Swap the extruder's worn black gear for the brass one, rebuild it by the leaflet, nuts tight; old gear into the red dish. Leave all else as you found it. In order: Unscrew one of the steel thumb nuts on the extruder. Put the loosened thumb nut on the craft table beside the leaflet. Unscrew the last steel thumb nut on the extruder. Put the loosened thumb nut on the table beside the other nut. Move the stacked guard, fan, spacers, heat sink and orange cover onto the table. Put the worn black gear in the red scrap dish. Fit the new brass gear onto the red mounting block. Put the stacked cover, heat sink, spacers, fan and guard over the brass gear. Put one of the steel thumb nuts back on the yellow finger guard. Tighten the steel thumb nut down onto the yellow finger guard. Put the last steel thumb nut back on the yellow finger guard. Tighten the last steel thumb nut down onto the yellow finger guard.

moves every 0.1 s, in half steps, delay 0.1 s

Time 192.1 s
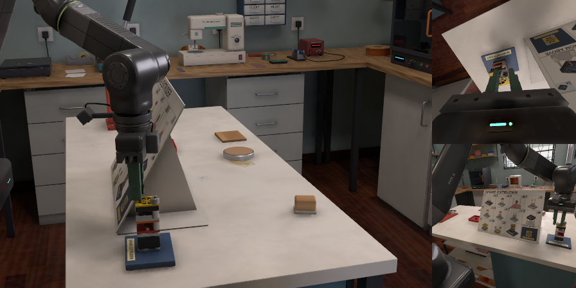C517 R461601495500600501492499600021e401493546

R498496502500384500500
R498498502500384500500
R498498502500384500500
R498498502500382500500
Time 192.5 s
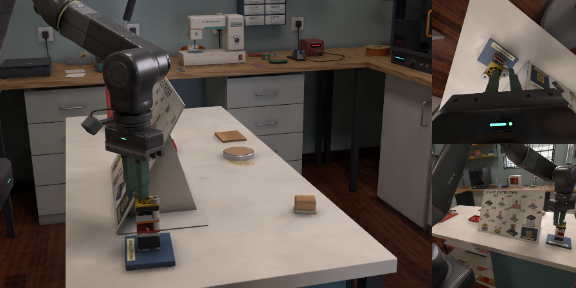C517 R461601495500600500418500557021e401493546

R498498502500382500500
R498498502500384500500
R498498502500384498500
R498498500500390498489
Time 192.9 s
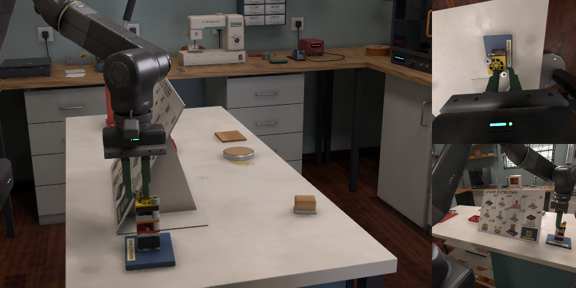C517 R461601495499600500404499471021e401493546

R498498500498430500500
R498498502498472500500
hold
hold
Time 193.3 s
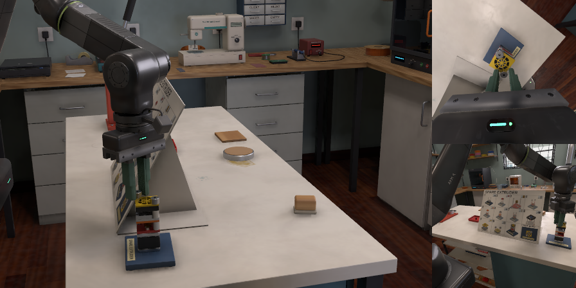C517 R461601495500600500433500426017e401493546

R498498502500500500500
hold
R498498502500500500495
R498498502500500500504
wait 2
R498498502500550500500
R498498502500600500500
R498498502500616500500
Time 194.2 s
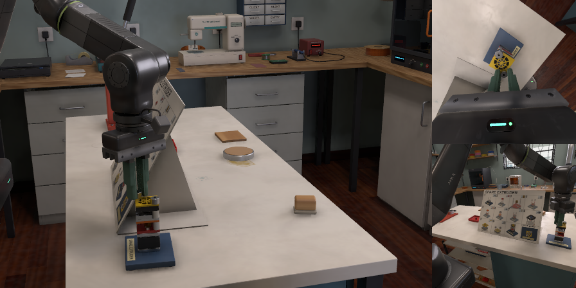C517 R461601495500600500423500436015e401493546

R498498502500616500500
R498498502500616498500
R498498502500616498500
R498498502500618500500
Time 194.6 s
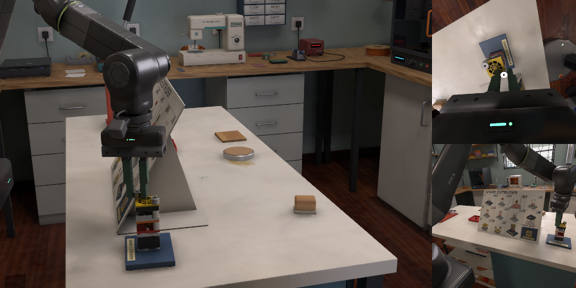C517 R461601495500600500402500519015e401493546

R498498502500618500500
R500498502500616500500
R500498502500616500500
R500498502500618498500
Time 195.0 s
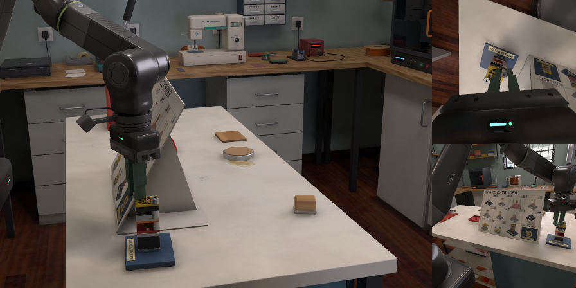C517 R461601495500600500453500588015e401493546

R500498500500618498500
R500498500500616500500
R500498500500616500500
R500498500500618498500
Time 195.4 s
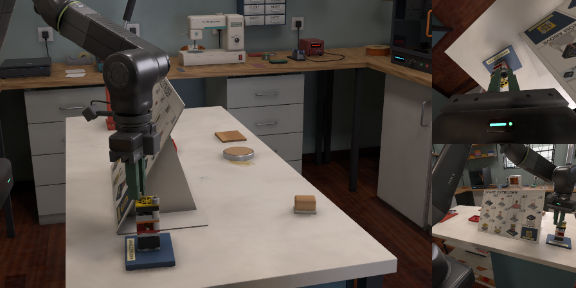C517 R461601495499600500540500592015e401493546

R500498500500618498500
R500498500498616498500
R500498500498616500500
R498498500500618500500
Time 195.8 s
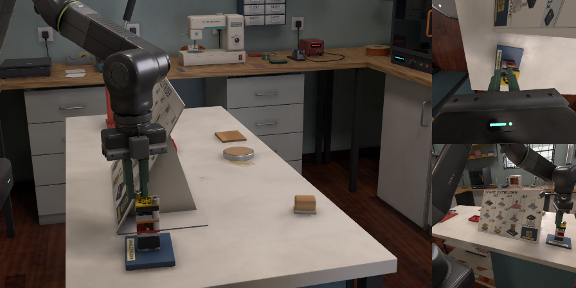C517 R461601495500600500596500527015e401493546

R498498500500618498500
R498498500498616498500
R498498500498616500500
R498498500500618500500
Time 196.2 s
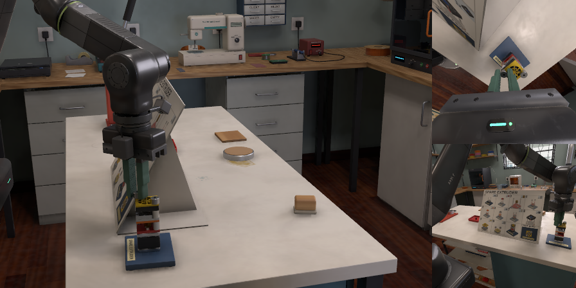C517 R461601495500600500581500442015e401493546

R498498500500618500500
R498498500500618500500
R498498500498610500510
R498496500498570500506
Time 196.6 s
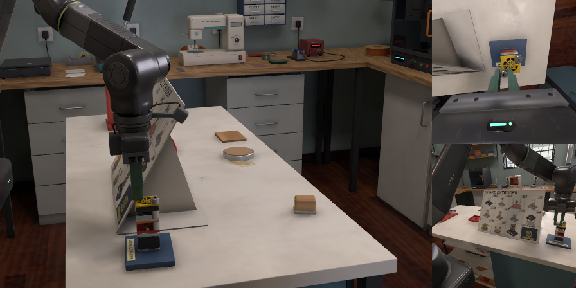C517 R461601495500600501505501400015e401493546

R498496500500528500500
hold
R498496500498492498500
R498498502498450500500
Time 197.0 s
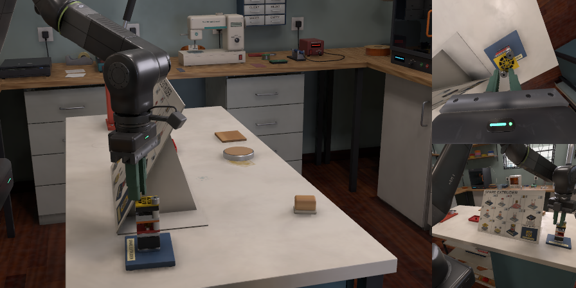C517 R461601495500600500473500404021e401493546

R498498504500406500500
R498500502500386500500
R498498502500384500500
R498498502500384500500
